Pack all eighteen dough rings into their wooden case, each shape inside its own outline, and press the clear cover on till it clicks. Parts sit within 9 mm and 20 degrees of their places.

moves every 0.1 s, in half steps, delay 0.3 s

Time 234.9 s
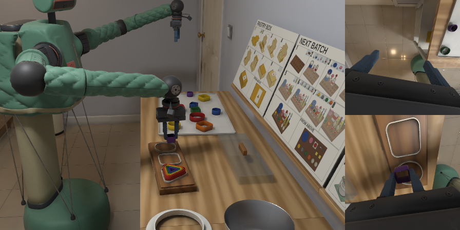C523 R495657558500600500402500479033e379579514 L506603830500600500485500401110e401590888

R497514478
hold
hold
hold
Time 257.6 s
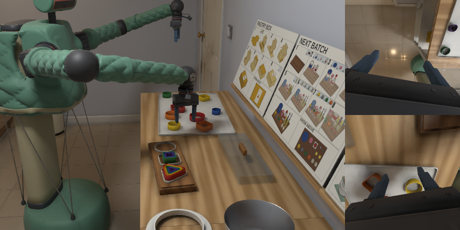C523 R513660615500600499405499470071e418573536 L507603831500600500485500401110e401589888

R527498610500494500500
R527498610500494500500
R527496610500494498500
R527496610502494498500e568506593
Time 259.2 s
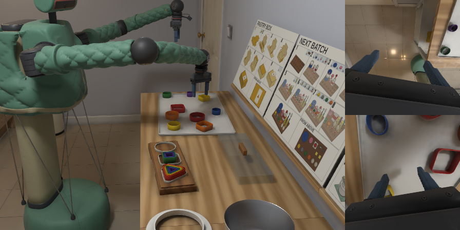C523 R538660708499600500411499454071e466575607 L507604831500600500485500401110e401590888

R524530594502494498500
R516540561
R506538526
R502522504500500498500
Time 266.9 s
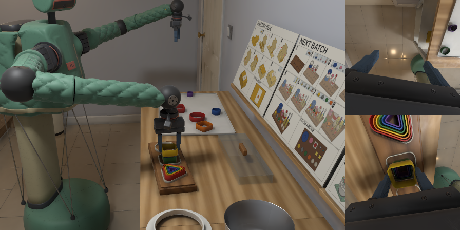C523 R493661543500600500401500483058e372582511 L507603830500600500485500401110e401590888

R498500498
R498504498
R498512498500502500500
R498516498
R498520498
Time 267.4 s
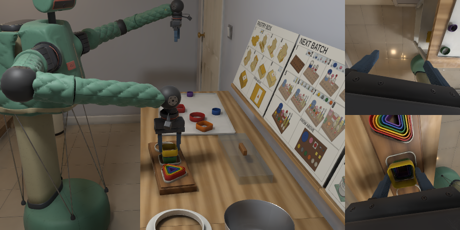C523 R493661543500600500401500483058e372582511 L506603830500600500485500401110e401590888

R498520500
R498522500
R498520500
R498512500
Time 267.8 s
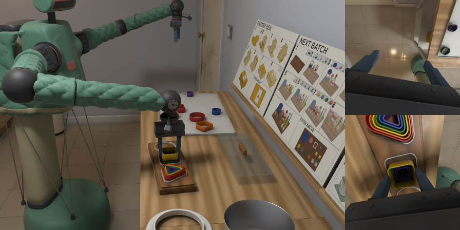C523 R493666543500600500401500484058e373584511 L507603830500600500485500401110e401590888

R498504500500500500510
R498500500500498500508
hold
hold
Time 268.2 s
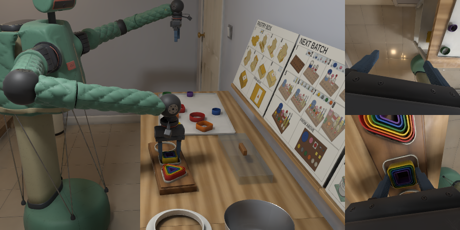C523 R493669543500600500401500484058e374585511 L506603830500600500485500401110e401590888

R498496500
R498480500
R500462506e512484505
R514454533500496500500
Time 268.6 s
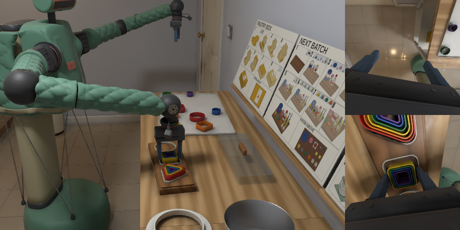C523 R493669543500600500401500483066e374585511 L507603830500600500485500401110e401590888

R530458564500490500514
R540474587500486500500
R544486595500486500500e584482534
R544494597500486500500e588484538
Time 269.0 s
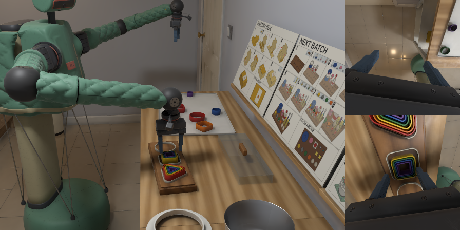C523 R497661550500600500402500479066e378581513 L506603830500600500485500401110e401589888

R542496595500486500500e586486540
R544496599500484498500e589492544
R544498597500484498500e585492546
R542498595500486500500e587496550
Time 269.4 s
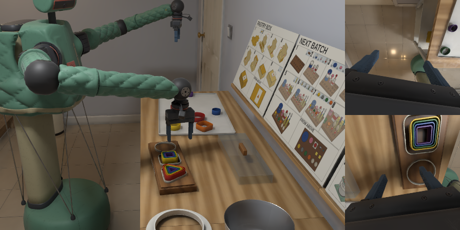C523 R506660570499600500405499470080e393578519 L507604830500600500485500401110e401590888

R544498595502486500500e587496554
R546496597502484500500
R544498597500484498500
R544498597500486498500
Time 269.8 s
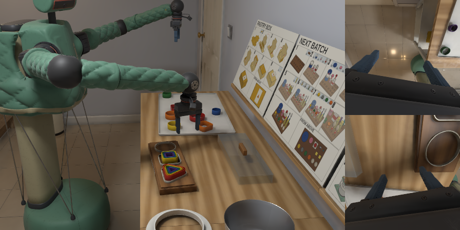C523 R516660590500600500409499459080e409576528 L507603831500600500485500401110e401589888

R544498597500486500500e584500570
R544498595500486500500e581500574
R544504595500484498500e577508573
R540518589502486498500e575522573
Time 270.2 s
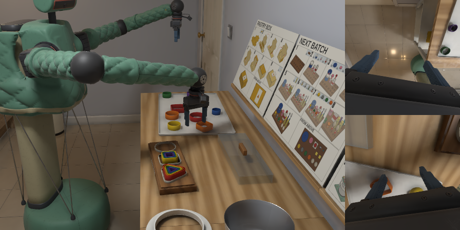C523 R525660608500600500413500451080e420575537 L507604831500600500485500401110e401590888

R535532578502488500500e568528569
R523540552500492500500e551528553
R509536523500496498500
R500522504
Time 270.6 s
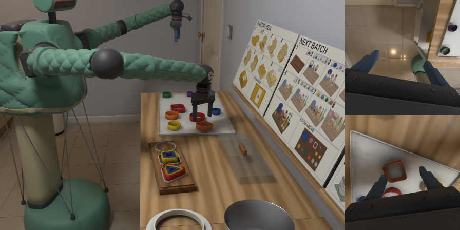C523 R534663628500600500419499442080e435576551 L507604831500600500485500401110e401590888

hold
R498496498
hold
hold
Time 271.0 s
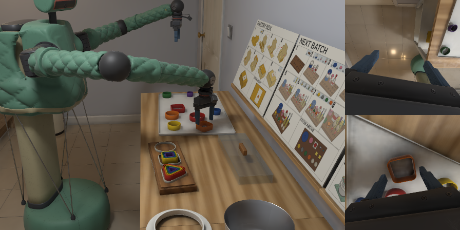C523 R536669633500600500420500440080e441579556 L507603830500600500485500401110e401589888

hold
R498498496
hold
hold
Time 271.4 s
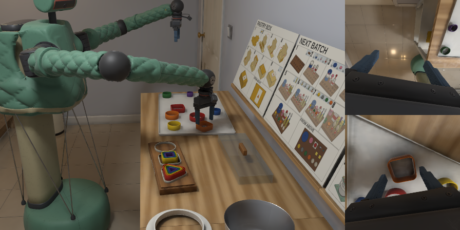C523 R537669633500600500420500440080e441579556 L507604831500600500485500401110e401589888

hold
R496506496
R498516496
R498524496
R498524498
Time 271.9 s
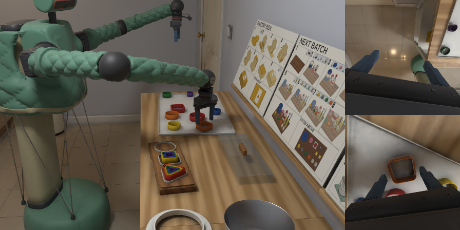C523 R536669633500600500420500440080e441579556 L506603830500600500485500401110e401589888

R496518498
R498508500
R498500500
hold
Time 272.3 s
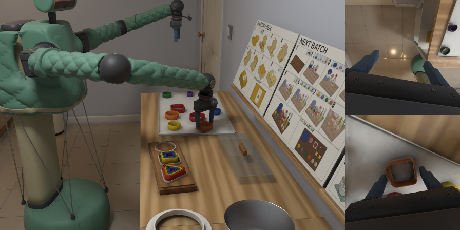C523 R537674632500600500420500440080e441582556 L507604831500600500485500401110e401589888

R496498498500498500478
hold
R498498498
hold
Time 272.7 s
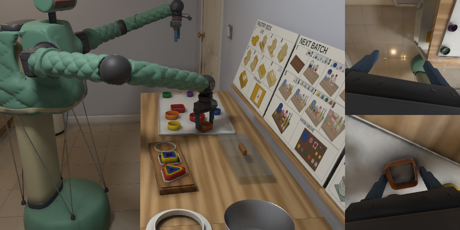C523 R536675632500600500420500440080e441583556 L507603831500600500485500401110e401589888

hold
hold
R498494500
R498478500
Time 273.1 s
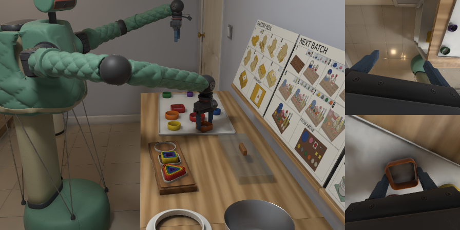C523 R536675632500600500421500439067e441583556 L507603831500600500485500401110e401589888

R496458496
R491430483500504500500
R482416467500506500500e481464485
R470428440500510500500e464470466
R457452417500512500500e451484451
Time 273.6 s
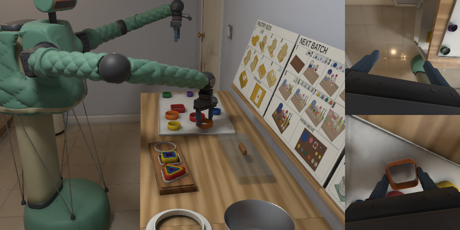C523 R536670632500600500421500439067e441581556 L507604831500600500485500401110e401589888

R452476401502514500500e444496444
R451488397502516500500
R449496396500516502500
R448496400498516502500
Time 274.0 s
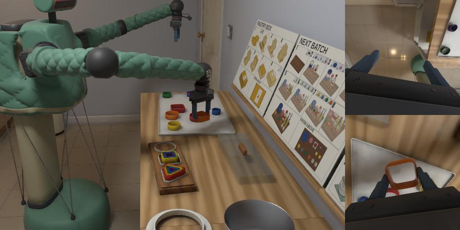C523 R530657619501600500416500445067e431574547 L506603830500600500485500401110e401589888

R448498400500516500500e441508454
R450496401500516500500
R450496401500514500500
R451498399500514500500
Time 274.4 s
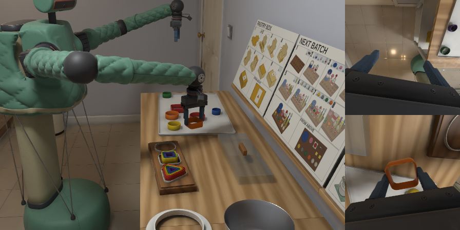C523 R520657598500600500411500455067e416574533 L506603830500600500485500401110e401590888

R450500401500516500500e440512466
R450500401500516502500e442508470
R451498399500516502500e438514470
R451498399500516500500e438516472
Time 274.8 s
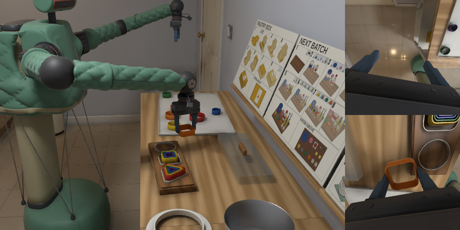C523 R510656577500600500406501465067e399576523 L506603830500600500485500401110e401590888

R448502400498516500500e441514476
R452506407498514500500e447514480
R464516432500510500500
R481520459500506500500
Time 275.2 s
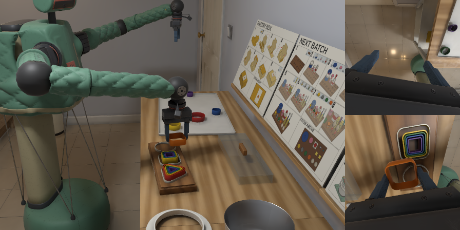C523 R500657556500600500403500477067e383579515 L506603830500600500485500401110e401590888

R491514481
hold
hold
hold
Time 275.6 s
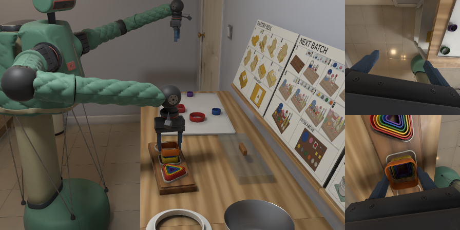C523 R493661543500600500401500483067e373582511 L506603830500600500485500401110e402590888

hold
hold
hold
R498498502
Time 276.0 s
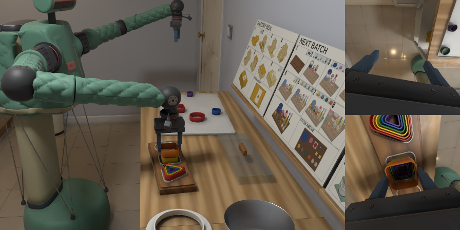C523 R493661543500600500401500483067e373582511 L507603830500600500485500401110e402590888

hold
hold
hold
R498500500
R498506498
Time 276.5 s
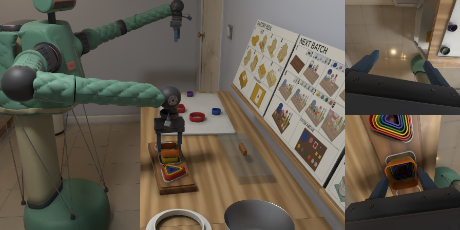C523 R493661543500600500401500483067e373582511 L507603830500600500485500401110e402590888

R498512498
R498516498
R498520500
R498522500
R498520500
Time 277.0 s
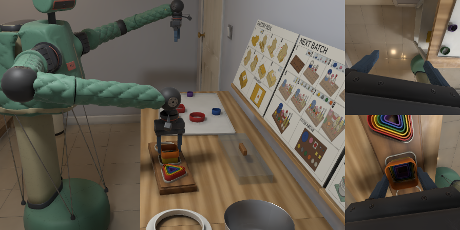C523 R493663543500600500401500483067e373583511 L506603830500600500485500401110e402590888

R498518498
R498512500500498500500
R498506500500498500510
R498500500500500500508
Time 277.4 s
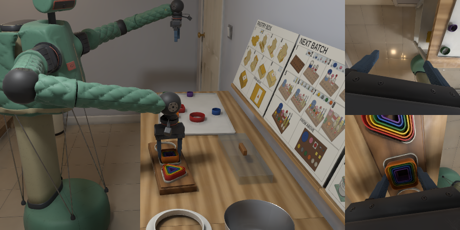C523 R493668543500600500401500483067e374584511 L507603830500600500485500401110e402590888

hold
hold
R498494500
R498478500
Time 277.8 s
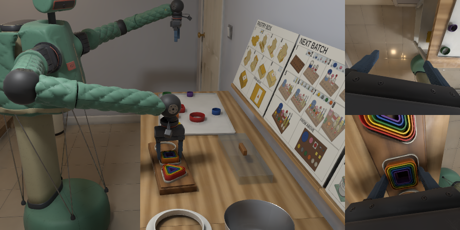C523 R493669543500600500402500482077e374585511 L506603830500600500485500401110e402590888

R500460506
R501454538e520480507
R503458576500500500513e533476512
R507470603e549482517
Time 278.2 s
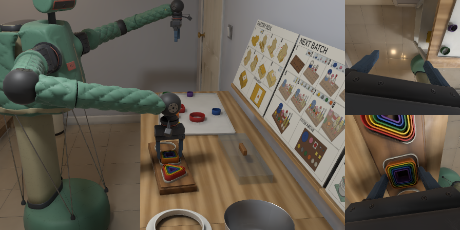C523 R493667543500600500402500483075e374584511 L507603830500600500485500401110e402590888

R507486611e559484522
R507496609
R507496609
R505498613
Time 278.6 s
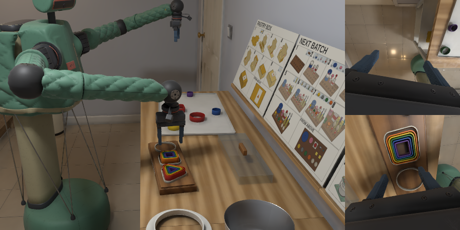C523 R495660563500600499402499483088e381580514 L506603831500600500485500401110e401590888

R505498611e570486533
R507498611502502498500e576484539
R509496613e575484541
R507498611e575490543
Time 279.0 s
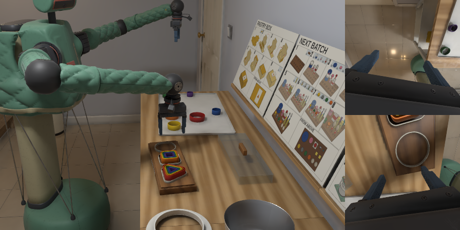C523 R497660586499600499402499483088e392577519 L507603830500600500485500401110e401589888

R505498611e581494549
R505498611e581490553
R507498613
R507498609
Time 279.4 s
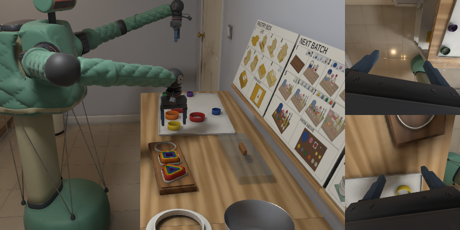C523 R499660609500600499401500484088e407574527 L507604831500600500485500401110e401590888

R505496609
R505498609e580496569
R507496611e581492578
R507496611e579494581
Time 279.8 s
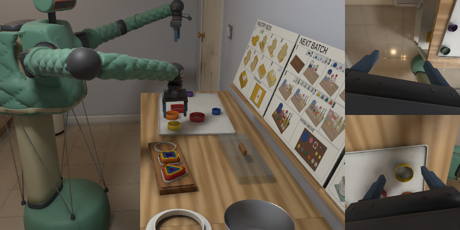C523 R500660630500600500401500483088e418572536 L507604831500600500485500401110e401590888

R507498609500502500500e573498579
R505498611
R505498611
R505500609
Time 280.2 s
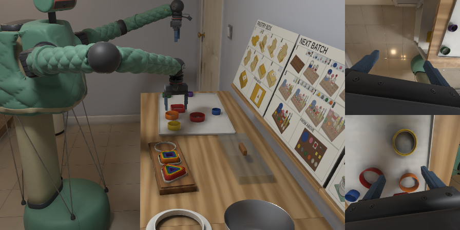C523 R502660653500600499401500484088e433570550 L507604831500600500485500401110e401589888

R507502609e562510590
R505516603e558512592
R506530595e554522590
R502540562
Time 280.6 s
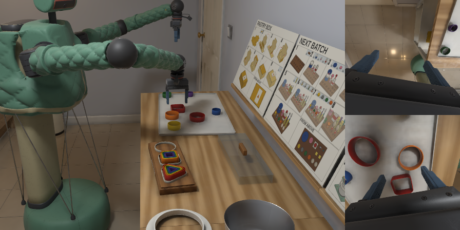C523 R504660677499600499401499484088e446570567 L507604831500600500485500401110e401589888

R500538526
R498524504
hold
hold
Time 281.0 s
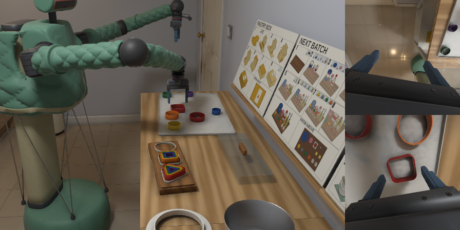C523 R505667694499600499401499484088e456572582 L507604831500600500485500401110e402589888

hold
R498506498
R498516496500502500500
R498524496
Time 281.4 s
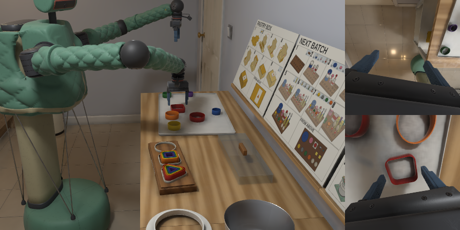C523 R505669694500600499401500484088e457574583 L506603830500600500485500401110e402589888

R498524496
R498516498
R498506500
R498500500
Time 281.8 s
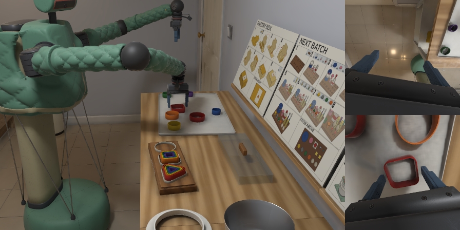C523 R505674693499600499401499485088e457577583 L507604831500600500485500401110e402589888

hold
R498498498502500500478
hold
hold
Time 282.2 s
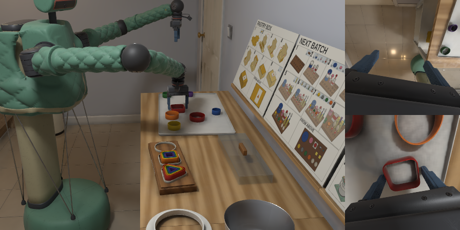C523 R505675693500600499401500485088e458578584 L506603831500600500485500401110e402589888

hold
R498486500
R498468500
R497442490
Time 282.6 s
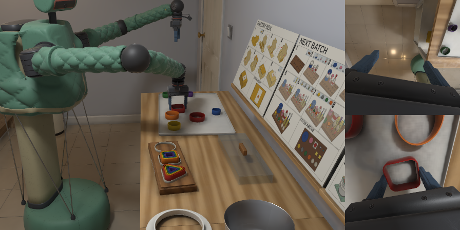C523 R505675693499600500401499485075e457578583 L507603830500600500485500401110e402589888

R494418472e483458481
R494418441
R492440415
R489470395500500500500
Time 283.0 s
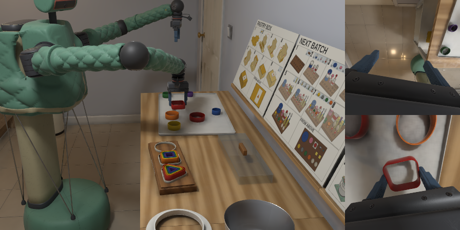C523 R505665691500600500401500485075e455572580 L507604831500600500485500401110e402589888

R489484387
R490492383e449502428
R490498385
R489498389
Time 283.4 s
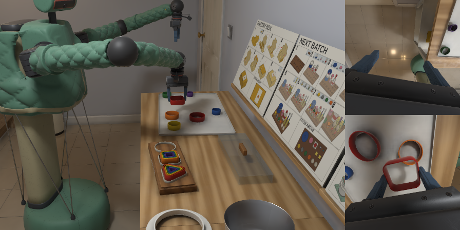C523 R503657674500600500401500485075e447569568 L506603830500600500485500401110e402589888

R490498385498498500500
R490496383e440508438
R490496383e440508442
R490496385e438510444
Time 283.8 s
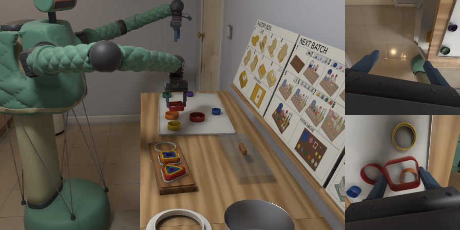C523 R502657648500600500401500484075e430570547 L506604831500600500485500401110e401589888

R488498385e439516448
R489498387e439516452
R490498383e437514454
R489498387e444516462
